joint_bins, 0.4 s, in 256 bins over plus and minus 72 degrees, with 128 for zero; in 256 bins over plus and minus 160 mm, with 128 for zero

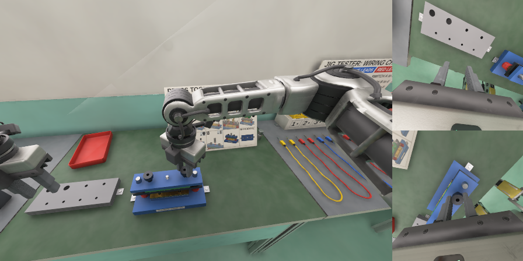R joints 95 16 -96 105 -86 85 -49, 368 0 138, 0 0 -100, -67 -74 0, 25. L joints 102 85 -98 124 93 -92 -131, 331 353 157, 0 0 -100, 19 -98 0, 39. Torso joints 343. Base. Camera 125 -9 478, 78 -8 -62, -10 -99 0

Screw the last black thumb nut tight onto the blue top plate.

131 128 124 128 130 124 211 1 129 128 126 128 128 129 128 91 130 128 128 128
